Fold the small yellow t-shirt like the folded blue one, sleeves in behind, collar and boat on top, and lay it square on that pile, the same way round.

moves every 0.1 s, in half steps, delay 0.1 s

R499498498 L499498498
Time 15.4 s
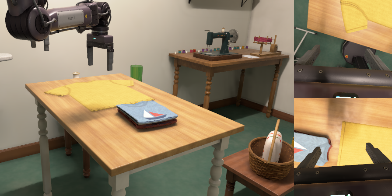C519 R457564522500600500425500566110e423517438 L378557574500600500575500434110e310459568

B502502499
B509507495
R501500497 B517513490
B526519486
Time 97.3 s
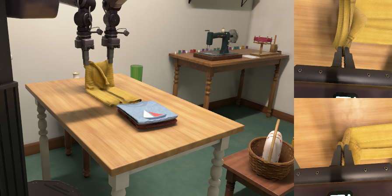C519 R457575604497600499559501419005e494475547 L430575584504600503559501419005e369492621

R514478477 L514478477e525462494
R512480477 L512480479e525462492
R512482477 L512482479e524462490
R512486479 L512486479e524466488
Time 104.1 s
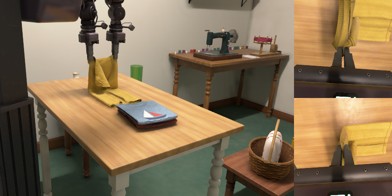C519 R464567593497600499559500420005e495474530 L437567574504600503559500419005e369470590

hold
hold
hold
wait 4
R505498490 L504500492
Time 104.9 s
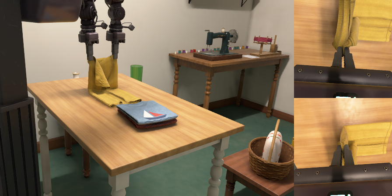C519 R464567594497600499559501420005e495474530 L437567574504600503559500419005e369470590

R510500484 L508502485
R513502481 L513504481
R514504479498502501500e511498494 L515504481
R514506479e509492495 L514506479
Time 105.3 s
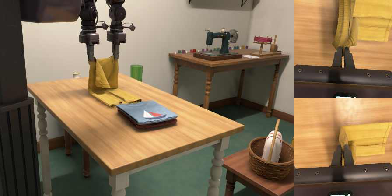C519 R466568591497600499559501420005e498474529 L439568572504600503559500419005e371471590

R514508479500500500500e513490494 L514508479
R516512478e514498491 L514512479
R516518476e517508493 L516518476
R517520476e518514492 L517520476
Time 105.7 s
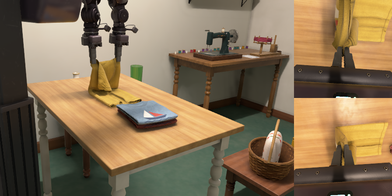C519 R469570587497600498559500419005e502472527 L442570568504600503559501419005e376473589

R517520474 L517520476
R517522474 L517522474
R517524476 L517524474
R517524474503500501500 L515524474502500499500
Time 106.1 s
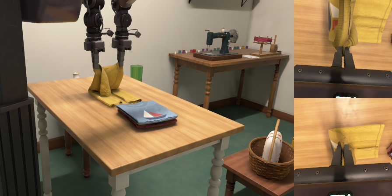C519 R473575582497600498559500419005e507474524 L446575562504600503559500419005e382477588

R519524473 L517524476504500501500
R519526473505500503500 L519526473505500503500
R519528473506500505500 L517526474506500505500
R519528473 L517528474
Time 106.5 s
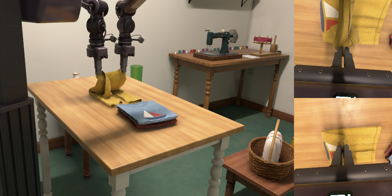C519 R477581577496600500559503419005e513477519 L450581557503600506559503419005e390481585

R517526474505500503500 L517528474503500503500
R516526476505500503500 L515526474505498503500e545514475
R517528474505502503500e521522474 L516526476505500503500
R516526476505502503500 L516526476505500503500
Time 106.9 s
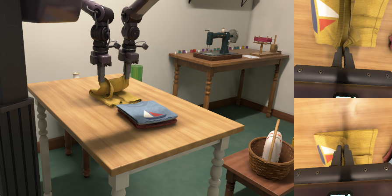C519 R481587571493600503559507420005e518480513 L454587552500600509559507420005e399485581

R514524477506500505500 L514526477505500503500
R514522479 L512524479505500503500
R512522479503500503500 L512522479503500503500
R513520481505500503500 L513520481505498503500
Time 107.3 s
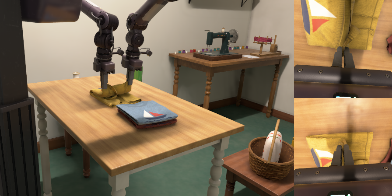C519 R485593566491599507558511420005e523484507 L458594547498599512559511420005e407490575

R513520481505500503500 L511520482505498503500
R511520482505500503500 L511518482505500503500
R509518482505500503500 L509518482505500503500
R508514485505502503500 L508516485505500503500
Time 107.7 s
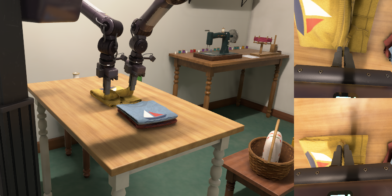C519 R488598562488599510558515420005e526486502 L461598543495599516559515421005e413493569

R508514487505502503500 L508514487503500503500
R509512489505500503500 L507512487503500503500
R505510490505500503500 L505510488505500503500
R502504493
